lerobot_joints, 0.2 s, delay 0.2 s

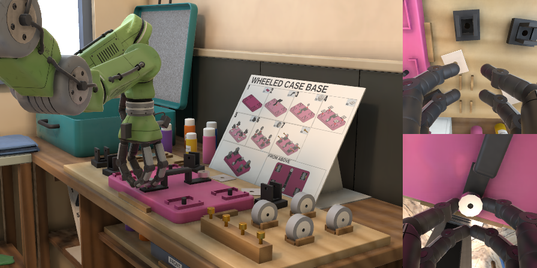R joints -37 -30 72 56 138 122 -115, 370 24 69, 0 0 -100, 35 -94 0, 21, tips 18 -17 147, 18 19 147, -18 6 142, -18 -7 142. L joints 13 2 35 82 105 165 2, 491 290 135, 0 0 -100, -1 100 0, 24, tips 19 20 146, 18 -20 147, -18 -20 147, -18 20 147. Torso joints 770. Base. Camera -167 -1060 404, 53 83 -19, 84 -54 0
{"right_j1.pos": -37.4, "right_j2.pos": -30.2, "right_j3.pos": 72.4, "right_j4.pos": 56.5, "right_j5.pos": 137.9, "right_j6.pos": 121.9, "right_j7.pos": -114.8, "right_grip.pos": 16, "right_thumb_x.pos": 18.4, "right_thumb_y.pos": -17.1, "right_thumb_z.pos": 146.8, "right_index_x.pos": 18.4, "right_index_y.pos": 19.4, "right_index_z.pos": 146.5, "right_middle_x.pos": -18.4, "right_middle_y.pos": 6.2, "right_middle_z.pos": 142.2, "right_ring_x.pos": -18.4, "right_ring_y.pos": -7.0, "right_ring_z.pos": 142.2, "left_j1.pos": 12.8, "left_j2.pos": 1.7, "left_j3.pos": 34.5, "left_j4.pos": 82.2, "left_j5.pos": 104.8, "left_j6.pos": 165.1, "left_j7.pos": 2.4, "left_grip.pos": 19, "left_thumb_x.pos": 18.5, "left_thumb_y.pos": 20.0, "left_thumb_z.pos": 146.4, "left_index_x.pos": 18.4, "left_index_y.pos": -20.3, "left_index_z.pos": 146.7, "left_middle_x.pos": -18.4, "left_middle_y.pos": -19.7, "left_middle_z.pos": 146.6, "left_ring_x.pos": -18.4, "left_ring_y.pos": 20.1, "left_ring_z.pos": 146.5, "t1.pos": 770.3, "forward.pos": 0.0, "left.pos": 0.0, "turn_left.pos": 0.0}

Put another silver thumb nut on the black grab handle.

{"right_j1.pos": -37.4, "right_j2.pos": -30.1, "right_j3.pos": 72.2, "right_j4.pos": 56.4, "right_j5.pos": 138.0, "right_j6.pos": 121.8, "right_j7.pos": -114.9, "right_grip.pos": 16, "right_thumb_x.pos": 18.4, "right_thumb_y.pos": -17.9, "right_thumb_z.pos": 146.7, "right_index_x.pos": 18.4, "right_index_y.pos": 20.1, "right_index_z.pos": 147.0, "right_middle_x.pos": -18.4, "right_middle_y.pos": 6.9, "right_middle_z.pos": 142.3, "right_ring_x.pos": -18.4, "right_ring_y.pos": -8.0, "right_ring_z.pos": 142.5, "left_j1.pos": 12.8, "left_j2.pos": 1.7, "left_j3.pos": 34.5, "left_j4.pos": 82.2, "left_j5.pos": 104.8, "left_j6.pos": 165.1, "left_j7.pos": 2.4, "left_grip.pos": 19, "left_thumb_x.pos": 18.5, "left_thumb_y.pos": 20.7, "left_thumb_z.pos": 146.6, "left_index_x.pos": 18.4, "left_index_y.pos": -20.9, "left_index_z.pos": 146.8, "left_middle_x.pos": -18.4, "left_middle_y.pos": -19.6, "left_middle_z.pos": 146.7, "left_ring_x.pos": -18.4, "left_ring_y.pos": 19.9, "left_ring_z.pos": 146.6, "t1.pos": 770.2, "forward.pos": 0.1, "left.pos": -0.1, "turn_left.pos": 0.0}
